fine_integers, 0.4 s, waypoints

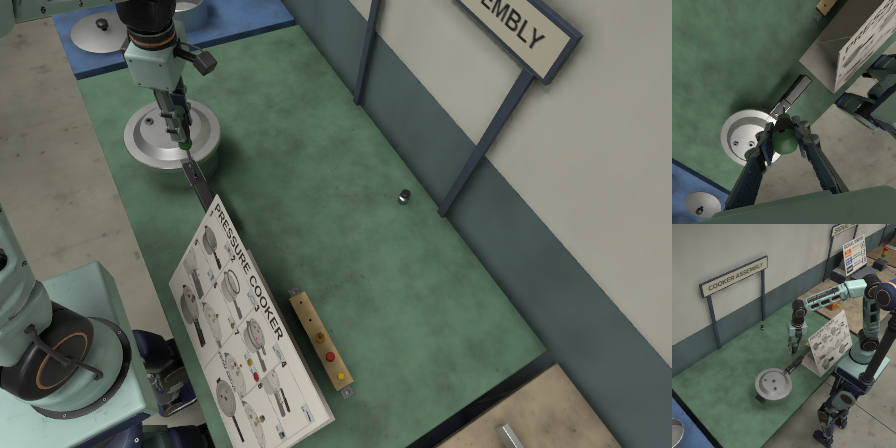R 318 312 1168, -1 0 -100, -57 -82 0, 30. Base. Camera 246 -271 1767, 32 39 -86, 86 -49 10
31829,31175,116760,-29967,9373,124,3031,0,0,0

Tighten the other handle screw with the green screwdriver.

31642,31250,116758,-24872,19255,88,2097,-7,7,1
